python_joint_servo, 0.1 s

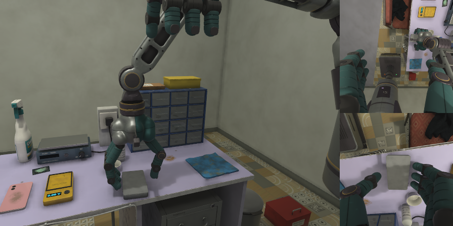R joints 11 67 -14 73 -11 37 1, 762 -377 805, -3 1 -100, 99 -13 -3, 105, tips 0 -68 232, 37 65 235, 0 65 235, -37 65 235. L joints -38 51 -15 64 -6 75 120, 739 -149 1300, 0 0 -100, 0 -100 0, 202, tips 0 120 232, 37 -117 234, 0 -117 234, -37 -117 234. Torso joints 241. Camera 925 339 1257, -36 -89 -29, -93 37 3
right.servo_j([0.185, 1.166, -0.242, 1.277, -0.189, 0.645, 0.013])
right.gripper.move(0.105)
right.move_thumb(0.000, -0.068, 0.232)
right.move_index(0.037, 0.065, 0.235)
right.move_middle(0.000, 0.065, 0.235)
right.move_ring(-0.037, 0.065, 0.235)
left.servo_j([-0.671, 0.882, -0.265, 1.123, -0.110, 1.317, 2.089])
left.gripper.move(0.202)
left.move_thumb(0.000, 0.120, 0.232)
left.move_index(0.037, -0.117, 0.234)
left.move_middle(0.000, -0.117, 0.234)
left.move_ring(-0.037, -0.117, 0.234)
torso.move(0.241)

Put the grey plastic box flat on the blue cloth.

right.servo_j([0.189, 1.168, -0.243, 1.288, -0.187, 0.613, 0.017])
left.servo_j([-0.670, 0.884, -0.265, 1.121, -0.109, 1.320, 2.089])
